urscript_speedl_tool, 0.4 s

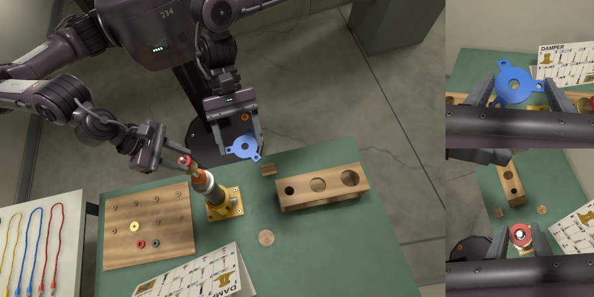R -216 554 229, 57 82 -6, -10 0 -99, 32. L -71 527 242, 12 64 -76, -99 0 -16, 75. Base. Camera 1745, -19 89 40, 98 21 0

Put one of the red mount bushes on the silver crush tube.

speedl(in_tool([-0.006, 0.001, 0.004, 0.00, 0.00, 0.00]), a=5) # right
rq_move(255) # right
speedl(in_tool([0.000, 0.001, -0.001, 0.00, 0.00, 0.00]), a=5) # left
rq_move(105) # left
set_base([0.000, 0.000, 0.000])
